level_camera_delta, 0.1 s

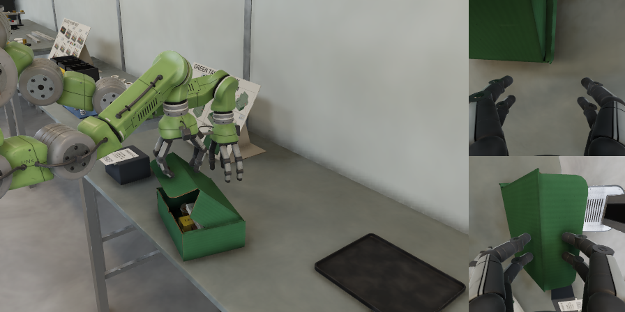R -126 524 1045, 5 100 2, -92 5 -39, 49, tips 18 -33 147, 18 32 146, -18 33 146, -18 -33 146. L -18 625 1228, 4 99 -15, -39 15 91, 110, tips 18 63 147, 18 -63 146, -18 -63 147, -18 63 147. Base. Camera 1522, 1 42 91, 100 -1 0

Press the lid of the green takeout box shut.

R500500500500500500501i500501501m500500500r500499500 L516521450500500499501t500500500i500500501m500499500r500500500 B500500500
